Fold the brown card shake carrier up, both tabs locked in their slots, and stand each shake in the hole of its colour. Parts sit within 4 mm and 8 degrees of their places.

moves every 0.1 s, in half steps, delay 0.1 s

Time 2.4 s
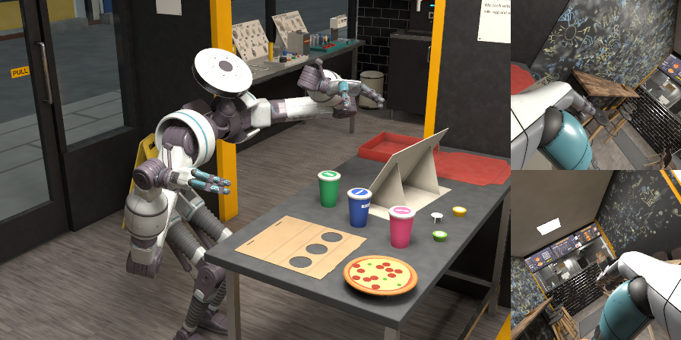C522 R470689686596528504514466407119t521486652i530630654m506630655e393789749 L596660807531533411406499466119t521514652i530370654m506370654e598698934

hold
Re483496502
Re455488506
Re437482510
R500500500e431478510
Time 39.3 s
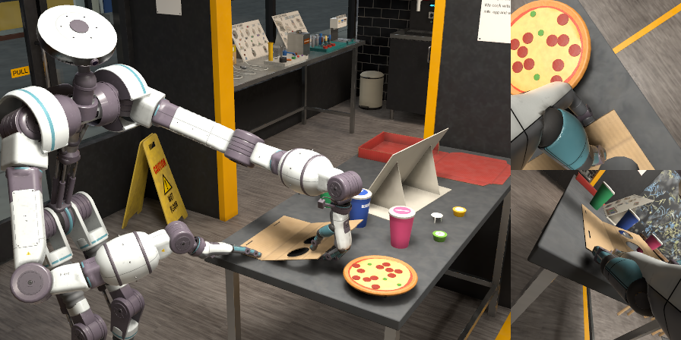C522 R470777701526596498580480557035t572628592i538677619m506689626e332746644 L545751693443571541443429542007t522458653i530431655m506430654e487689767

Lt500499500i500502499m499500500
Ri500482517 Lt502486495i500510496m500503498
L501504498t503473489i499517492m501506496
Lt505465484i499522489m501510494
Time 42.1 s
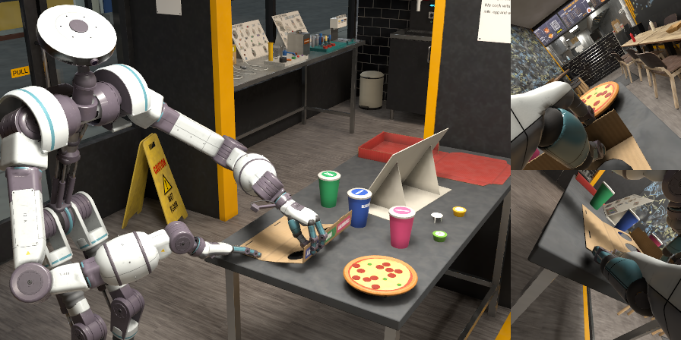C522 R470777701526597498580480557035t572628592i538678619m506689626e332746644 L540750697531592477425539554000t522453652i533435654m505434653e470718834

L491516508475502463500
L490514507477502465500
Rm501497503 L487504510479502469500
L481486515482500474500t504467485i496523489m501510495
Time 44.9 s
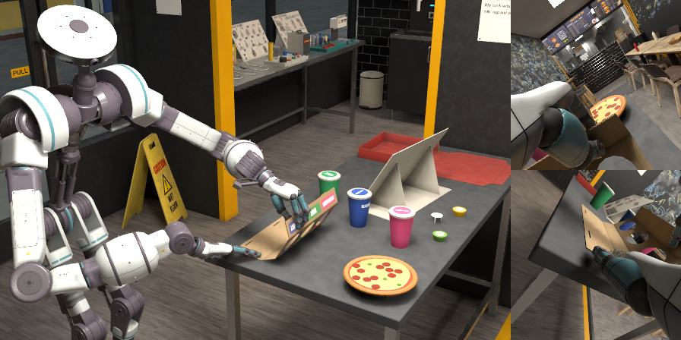C522 R470777701526596498580479557035t572628592i538677619m506690626e332746644 L528731705533591476426541554000t521451652i528435654m506434654e467715845

Ri501481517m500496504 L503500500502500501500t503476490i500517492m500507496
L503498500503500502500t501492497i500506498m500503499
L502490501505500506500t500501500i501500500m500499500
L502484501507500510500i501499500
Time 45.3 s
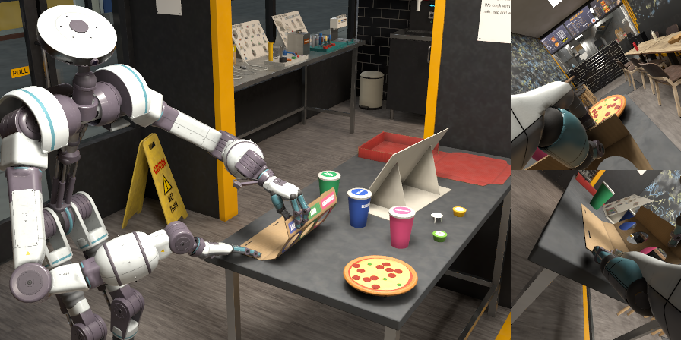C522 R470777701526596498580480557035t572628592i538677619m506690626e332746644 L528731705533592476426540554000t521452652i527435654m506434654e468715845

L499470502514498518500i500499500m500499500
L496462502519498525500t500499500i500499500m500499500
L494454501521500529500t500502500i500497500m500497500e546456460
L494458501521502531500t500506500i500490500m500492500
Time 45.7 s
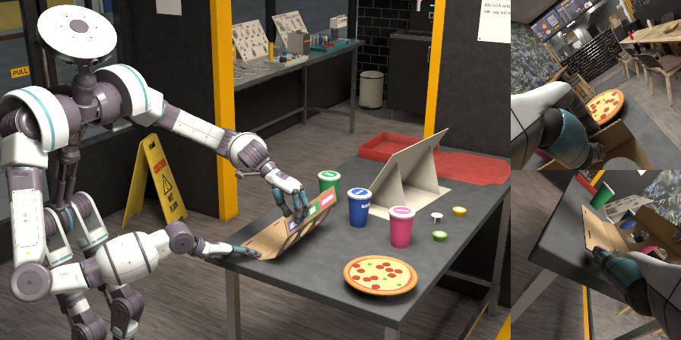C522 R470777701526596498580480557035t572628592i538677619m506689626e332746644 L527725707522596484422527556002t521454653i528433655m506432654e473710841

L494464501518500526500t500511500i501484500m500488500
L496474499514500521500t500512500m500488500
Ri500482517m500497504 L497486500t500512500i501489500m500489500
Lt500511500i501492500m500489500
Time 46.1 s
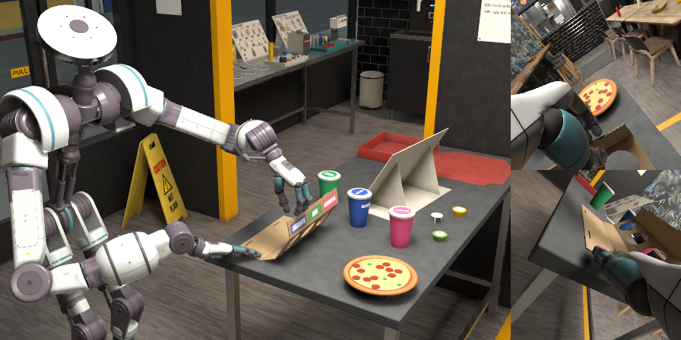C522 R470777701526596498580479557035t572628592i538677619m506689626e332746644 L524718708505600496419506559024t521464653i529419655m506421654e480703833

L503502500502500501500t500510501i501492500m500490501
Lt500506500m500493500
Rm501497503 Li500497500m500497500
hold
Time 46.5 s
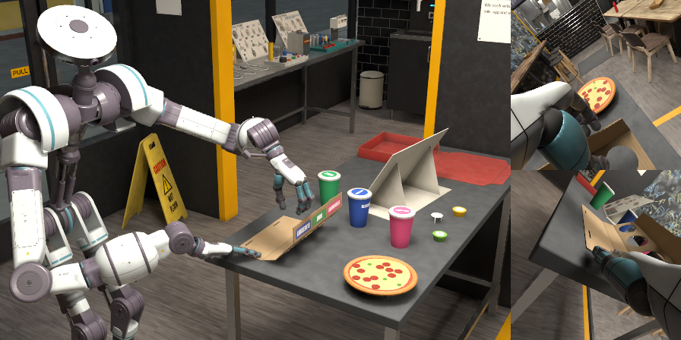C522 R470777701526596498580479557036t572628592i537678619m506690626e332746644 L524717708503600498419504559046t521475653i530409655m506409655e481703832

L510504493502500501500
Ri501481518m501497504 L522508484504500505500
L540512471507500510500
L561518456511500516500
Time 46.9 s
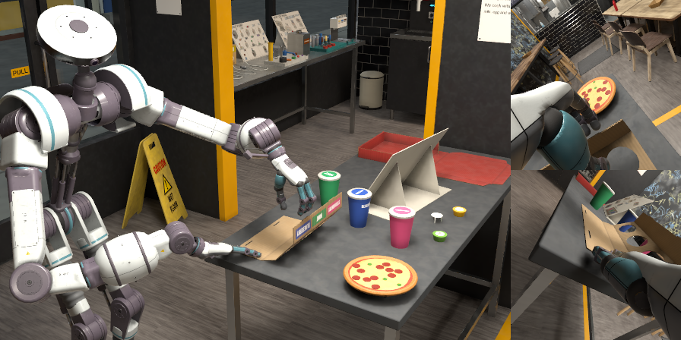C522 R470777701526596498580480557036t572628592i537678619m506690625e332746644 L525717707502600499419502559047t521476653i530408655m506408654e481703830

Rm501497503 L573520448514500518500
Ri501482517 L574526446515500519500
L560534455515500519500
L540544471517500523500
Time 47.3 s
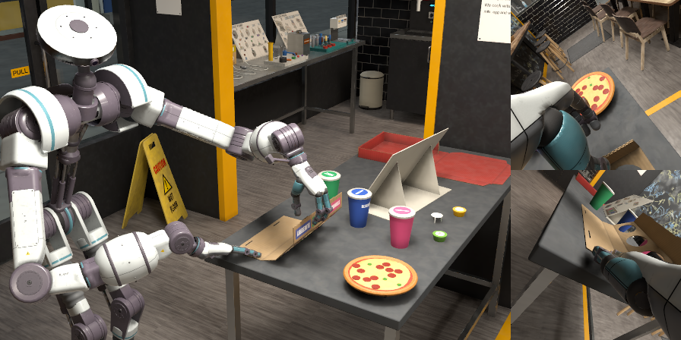C522 R470777701526596498580479557036t572628592i538678619m506690626e332746644 L538721698489599508420487559047t521476653i530408655m506408654e486700812

Ri501482517 L519548489519498525500
L498540503517500523500
Rm500496504 L479522517512500517500e503494492
Ri501482516 L462502529510500510500t500500501e501498521
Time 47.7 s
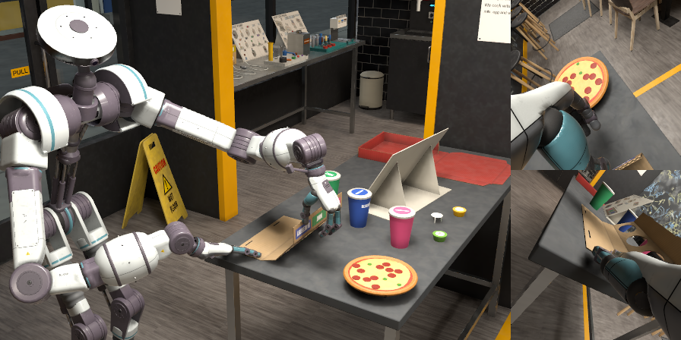C522 R470777701526596498580479557036t572628592i538678619m507690625e332746644 L541729695472594520424466555047t521476653i530408655m506408654e488698798

L451488538505500506500e499502537
L445486541504500505500
Ri500482517 L445490541504500505500
L444496540t500502500
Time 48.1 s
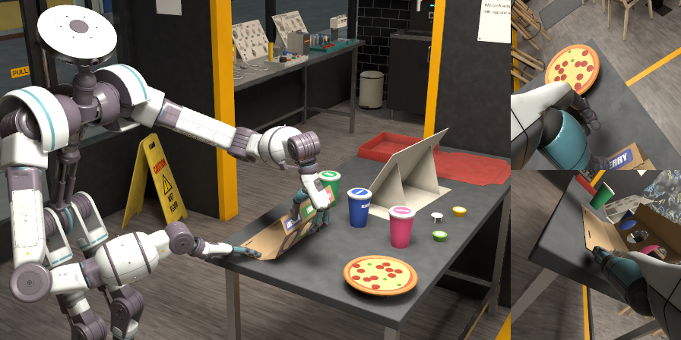C522 R470777701526596498580479557035t572628592i538677619m506689626e332746644 L532727702467591524426459554046t521474653i530408655m506408654e488699805

L444500540502500504500
L444504540502500504500t500503500
L445512541
Ri501481517 L444522540
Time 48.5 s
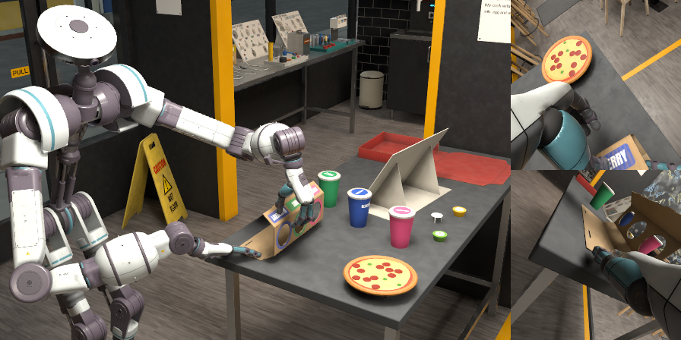C522 R470777701526596498580479557036t572628592i538678619m506690625e332746644 L520726711466591525427458553047t521475653i530408655m506408654e485701815

L447530540
Rm501496505 L448534538e481512554
L452540536
L454546533
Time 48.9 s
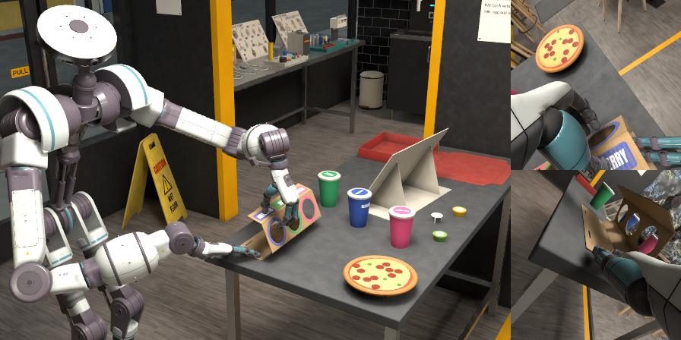C522 R470777701526596498580479557035t572628592i538677619m506689626e332746644 L508731719466590526427457553048t522476653i530408655m506408654e482704826

L460552529
L468552526500500500500
L474552520498500499500
L479552517497500498500
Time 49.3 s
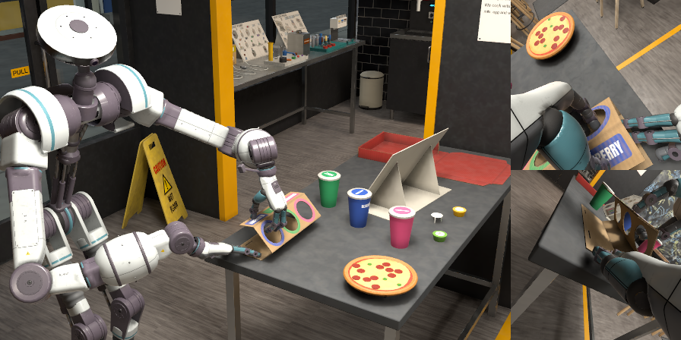C522 R470777701526596498580479557035t572628592i538677619m506689626e332746644 L500740725465590526427457553049t521477653i530408655m506408654e477707835

L483548512497500498500t500499500
Rm501497504 L488536509
L494522505498500499500
L499512502t500498500
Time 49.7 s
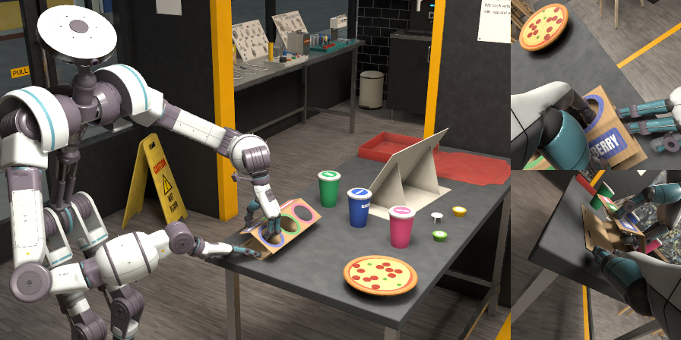C522 R470777701526596498580479557035t572628592i538677620m506690626e332746644 L496748728467591524426459554049t521477653i530408655m506408654e473710841

hold
Rm500496504 Lt500498500
Lt500498500
Rm500496503
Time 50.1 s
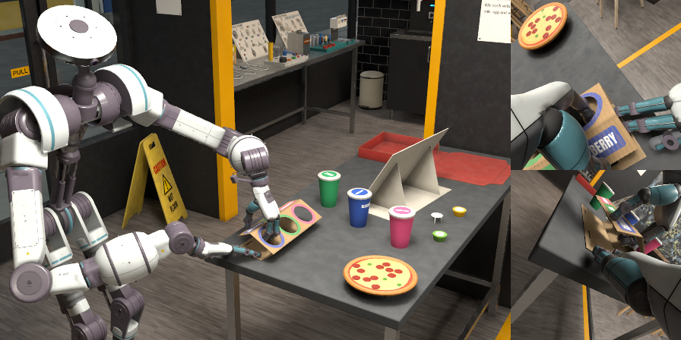C522 R470777701526596498580479557035t572628592i538677620m506690626e332746644 L495749729467591524426459554048t521477653i530408655m506408654e473710841

Ri501482516m500497502
hold
Rm501497504 Li500502500m500502500
Rm501496505 L504502498t500499500i500506500m500505500
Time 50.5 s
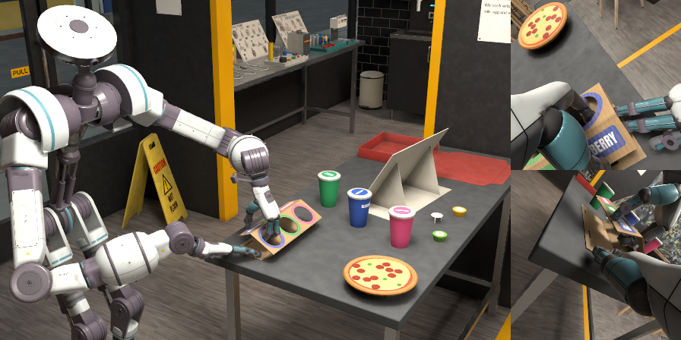C522 R470777701526596498580479557035t572628592i538677619m506689625e332746644 L495749729467591524426459554048t521476653i530408655m506408654e473710841

Lt500499500
Rm501497504 L504502498502500501500t500499500i500506500m500505500
Ri500482517 L504502498503500502500t500499500i500506500m500505500
L505502496502500504500t500500499i500506500m500505500
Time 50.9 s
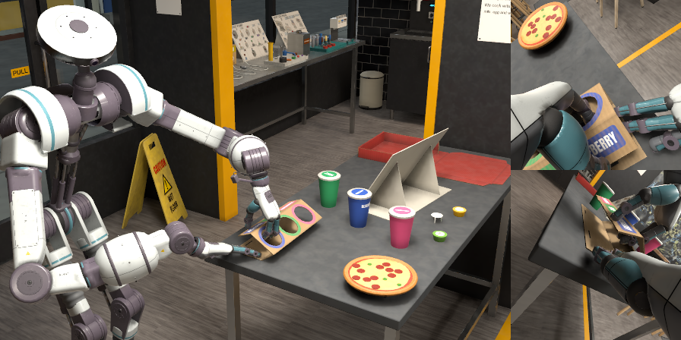C522 R470777701526596498580480557035t572628592i538677619m506690626e332746644 L495749729467591524426459554041t521476653i530415655m506414654e473710841

L505500496502500504500t500500499i500506500m500505500
Rm500497503 L505500496502500504500t500499500i500506500m500505500
L504500498503500502500t500500501i500506500m500505500
L504502498503500502500i500501500m500505500
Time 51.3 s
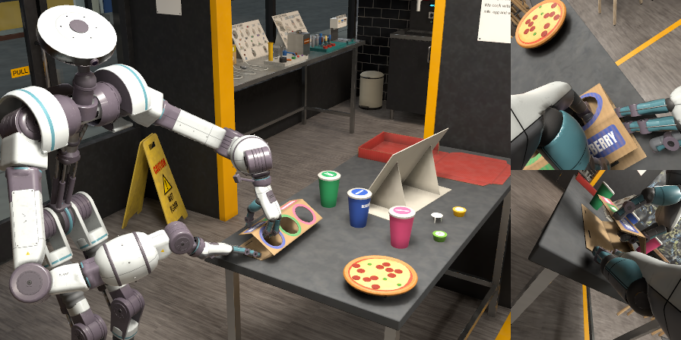C522 R470777701526596498580479557036t572628592i538678619m506690626e332746644 L496749728464590526428456553035t521476653i530422655m506420654e474710839

Lm500505500
L501502498m500505500
L500502500m500505500
Lm500505500
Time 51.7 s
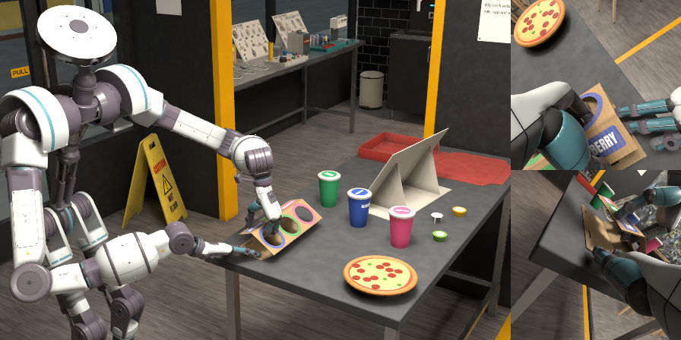C522 R470777701526596498580479557036t572628592i537678619m506690625e332746644 L496748728463589527428455552033t521477654i530422655m506426655e474710838

Rm501496504 L500504500m500505500
L499504502498502499500m500505500
Ri501481518 L498504503497502498500m500505500
L496504505495500494500t500488498i500506498m500501499
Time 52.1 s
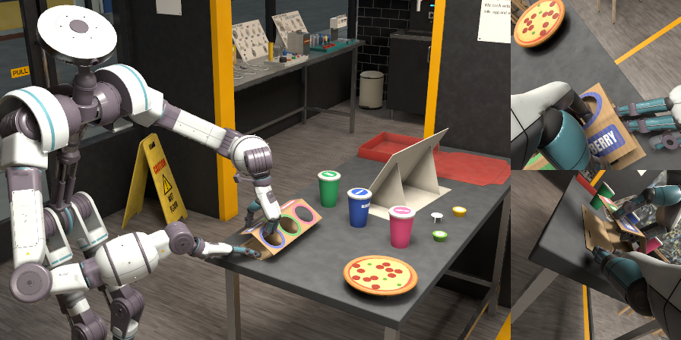C522 R470777701526596498580479557035t572628592i537678619m506689625e332746644 L496748728464590527428455553030t521477654i530421655m506432655e474710839

Rm501496505 L492504507495500491500t502474495i500515495m500504497
L488504509491500488500t503463490i500523492m501508495
L488504509488500486500t503466489i499522491m501510494
Rm501497504 L485504509486500482500t502474491i499521492m500509497
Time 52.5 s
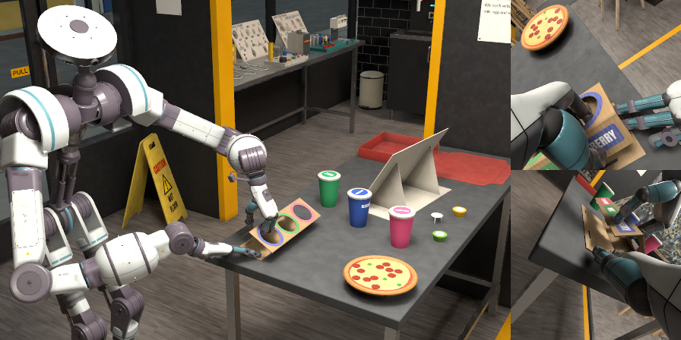C522 R470777701527596498580479557035t572628592i538677620m506689626e332746644 L494749730470593522425463555003t523458651i530432652m506438651e472710843

L485502509486502482500m500510496
Ri500482517 L485502509486500482500t502479492i500513496m500511496
Rm501498503 L487502510486500482500t502476491i500514495m501512495
Ri500482516m500498502 L487502510486500482500
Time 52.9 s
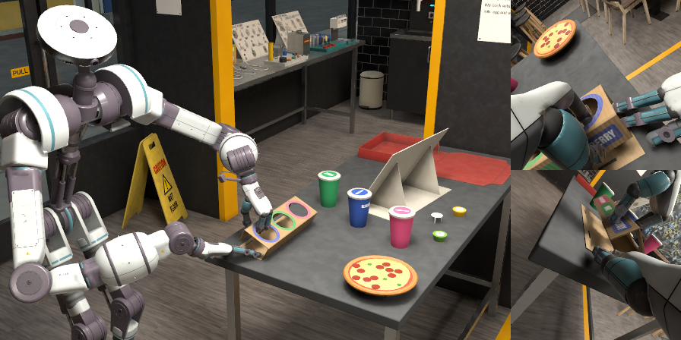C522 R470777701527596498580479557035t572628592i538677620m507690626e331746644 L492750731481597514421476557000t522457651i528438651m505439652e468709852

Ri500482516m500498502 L487504510486502482500
Rm500497503 L487506510485500481500e478486549
Ri500482516 L489508511485500481500
L489510511485500481500t502475490i501512495m503511493
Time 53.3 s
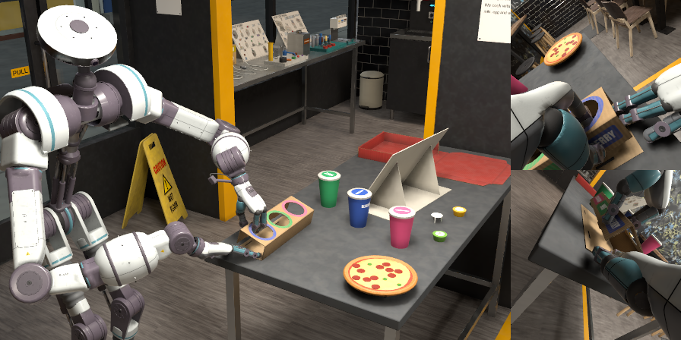C522 R470777701527596498579479557035t572628592i538677620m506689627e332746644 L489751733492600506420490559000t522457651i528438651m504440652e464708860

Rm501499501 L490510510484500478500
Ri500483515m500499500 L489510511484500478500
Rm500499500 L489508511485500481500
Rm500499499 L493506510487500485500m504512493
